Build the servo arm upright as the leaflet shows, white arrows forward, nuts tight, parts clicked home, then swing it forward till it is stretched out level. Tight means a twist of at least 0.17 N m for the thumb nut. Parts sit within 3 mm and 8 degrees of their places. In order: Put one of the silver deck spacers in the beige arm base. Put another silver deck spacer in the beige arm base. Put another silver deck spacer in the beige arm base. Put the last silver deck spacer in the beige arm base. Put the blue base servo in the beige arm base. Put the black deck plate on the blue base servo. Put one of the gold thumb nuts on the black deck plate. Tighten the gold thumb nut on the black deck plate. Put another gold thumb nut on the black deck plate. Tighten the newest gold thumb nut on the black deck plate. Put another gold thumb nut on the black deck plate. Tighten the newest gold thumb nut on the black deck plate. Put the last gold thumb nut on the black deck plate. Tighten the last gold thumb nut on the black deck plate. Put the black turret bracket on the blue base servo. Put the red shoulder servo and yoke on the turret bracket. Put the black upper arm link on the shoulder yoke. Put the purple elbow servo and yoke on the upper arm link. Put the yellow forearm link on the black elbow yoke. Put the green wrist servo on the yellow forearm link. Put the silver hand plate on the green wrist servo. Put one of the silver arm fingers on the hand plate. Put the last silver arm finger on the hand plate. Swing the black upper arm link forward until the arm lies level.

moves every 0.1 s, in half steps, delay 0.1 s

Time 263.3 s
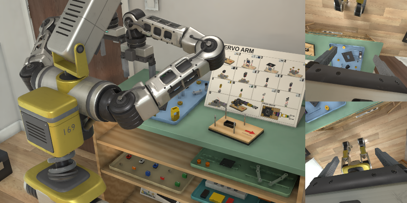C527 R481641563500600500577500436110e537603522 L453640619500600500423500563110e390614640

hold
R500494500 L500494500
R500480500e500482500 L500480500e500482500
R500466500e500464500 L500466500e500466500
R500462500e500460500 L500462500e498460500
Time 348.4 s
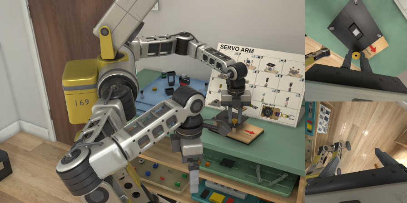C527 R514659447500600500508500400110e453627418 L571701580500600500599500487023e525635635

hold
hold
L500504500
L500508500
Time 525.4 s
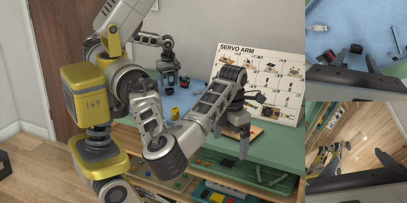C527 R545659477500600500543500410110e499627427 L510704683500600500402500481059e441629675

hold
L500502500
hold
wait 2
L502514500
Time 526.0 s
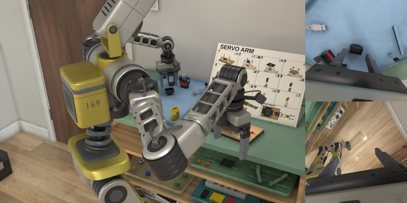C527 R545659477500600500543500410110e499627427 L510705683500600500402500481059e441630675

L502526500
L502534500498500502500
L500534500
L500524498
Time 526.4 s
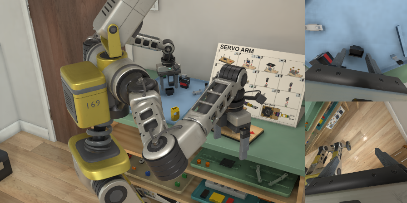C527 R545659477500600500543500410110e499627427 L510711683499600499402499481059e444632675

L500514500
L502508500
hold
L500502500
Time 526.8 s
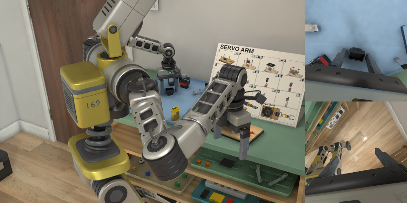C527 R545659477500600500543500410110e499627427 L510714683499600499402499481059e444633675

L500500500500500500472
L500500500
hold
hold
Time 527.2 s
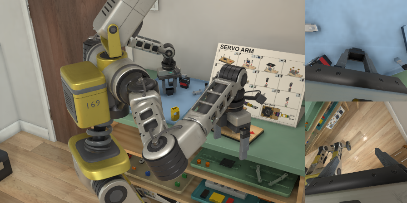C527 R545659477500600500543500410110e499627427 L510714683499600499402499481042e444633675

L500498500
L500488500
L501472496
L508450485500496500500
L518434472500494500500
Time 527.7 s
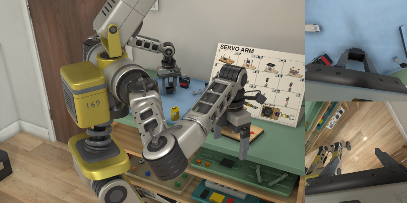C527 R545659477500600500543500410110e499627427 L511710682500600499402499480042e443631675

L534438450500490500500
L547450432500486500500
L552460423500484500500
L553468419500484500500
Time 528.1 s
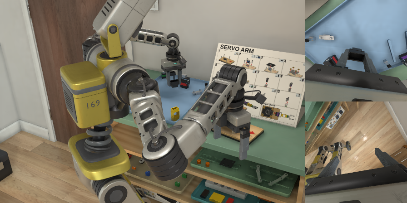C527 R545659477500600500543500410110e499627427 L519697670500600500404500472042e450628674

L553478417500484500500e563488487
L555486417500484500500e569488482
L557490418500484500500
L557496416500482500500
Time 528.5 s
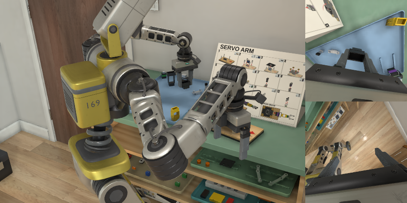C527 R545659477500600500543500410110e499627427 L531693652500600500408500460042e465626670

L555498415500482500500
L555496415498484500500
L555496415498484500500
L557496416500484498500
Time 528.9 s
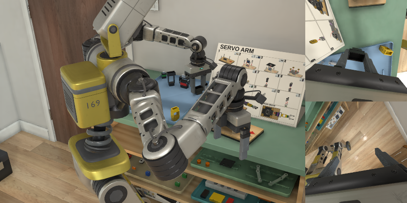C527 R545659477500600500543500410110e499627427 L544692633499600499415499448042e481627662

L557496416500484498500
L555496415500482500500
L555496415500482500500
L555496417500484498500
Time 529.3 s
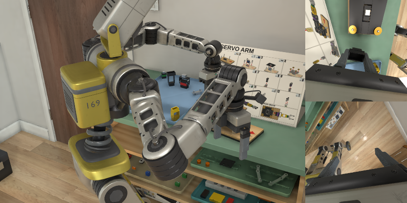C527 R545659477500600500543500410110e499627427 L557691614499600499423499437042e497628647

L552496423500486498500
L545498432500486498500
L531504452500490498500
L521510471500494498500
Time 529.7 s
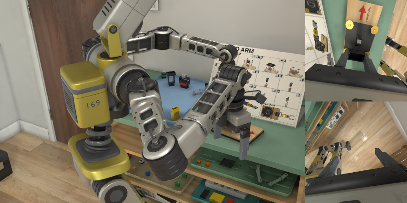C527 R545659477500600500543500410110e499627427 L567691598500600500430500429042e506629633

L510512487
L503510496
L500506500
L500504500
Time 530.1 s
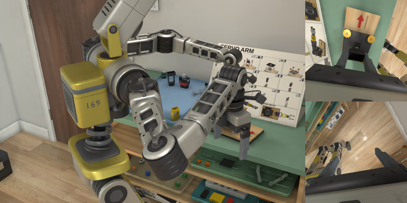C527 R545659477500600500543500410110e499627427 L569693595500600500431500427042e507630630

hold
hold
hold
L500508500500498502500
L500518500
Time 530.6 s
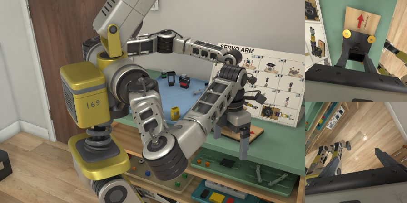C527 R545659477500600500543500410110e499627427 L569694595500600500431500427042e507630630

L500522500
L500520500
L500516500
L500514500
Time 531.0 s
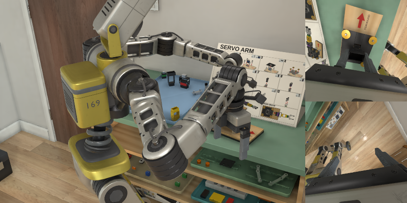C527 R545659477500600500543500410110e499627427 L569698595499600500432499427042e507633629

L500514500
L500518500
L500524500
L500528500
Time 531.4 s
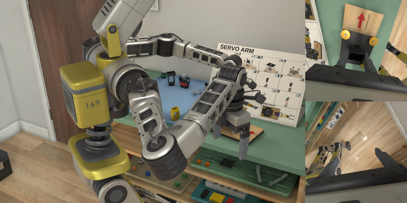C527 R545658477500600500543500410110e499627427 L569700595499600500432499427042e507634629

hold
L502510500
hold
hold
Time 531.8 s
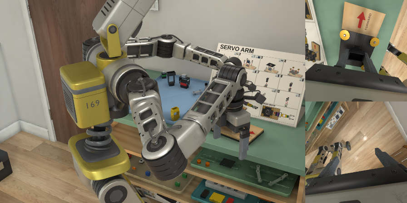C527 R545659477500600500543500410110e499627427 L569701595500600499432499427042e507634629

L502506500
L502502500
L502500500
L502496500
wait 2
L502498500
L502500500502500500515
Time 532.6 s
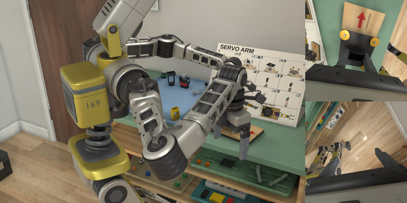C527 R545659477500600500543500410110e499627427 L569701595500600499432499427042e507634629

hold
hold
L500498500500500500500
L500496500
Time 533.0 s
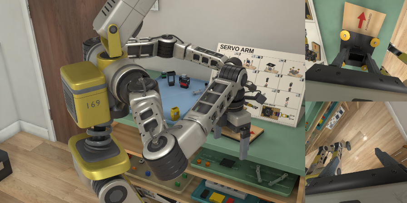C527 R545659477500600500543500410110e499627427 L569701595500600500432500427057e507634629

L500486500
L500472500
L495456509500496500500
L489448523500492500500
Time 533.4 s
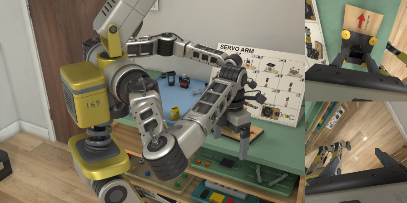C527 R545659477500600500543500410110e499627427 L569696596500600500433500426057e506631631

L477464543500486500500
L466488562500480502504
L460502579500474502500e455490570
L455506586500472500500e449490573
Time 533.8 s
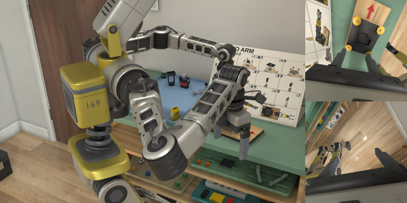C527 R545659477500600500543500410110e499627427 L562691609500600500444500417061e499627643

L454506590500470500500
L454506592500468502500
L456502592500466500500
L458502591500466500500
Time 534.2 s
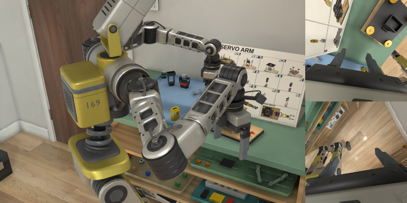C527 R545659477500600500543500410110e499627427 L553692626500600500463500407061e490627655

L460500591500466500500
L460500589500464502500
L463500587500464502500
L467498586500466500500
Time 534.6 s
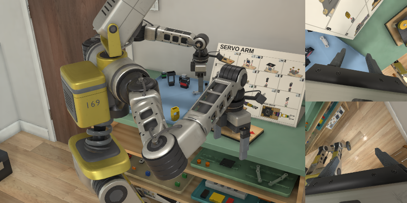C527 R545659477500600500543500410110e499627427 L543692649500600499493499400061e474627666

L469498582500466500500
L472500579500464500500
L475500575502464500500
L477498573502466500500
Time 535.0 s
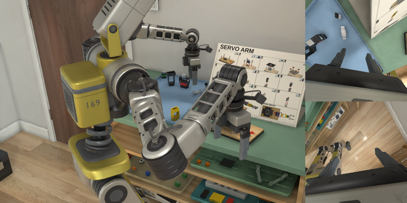C527 R545659477500600500543500410110e499627427 L536692667500600499521499402061e465627670

L481498572500466500500
L484500568500464500500
L487500563500464500500e495494503
L489500559500464500500
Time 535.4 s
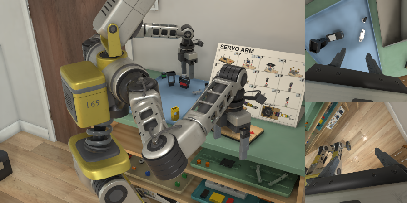C527 R545659477500600500543500410110e499627427 L532692682500600499546499411061e462627672

L493498558502466500500
L496500556502466500500
L496498552500468500500
L495500544500472500500
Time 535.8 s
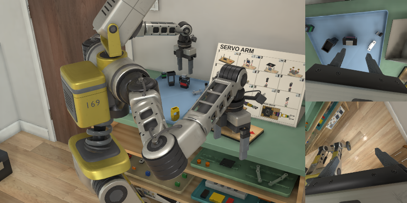C527 R545659477500600500543500410110e499627427 L531691694500600499568499427061e463627671

L497504532500480500500
L499510520500488500500
L500512510502494500500
L500510502
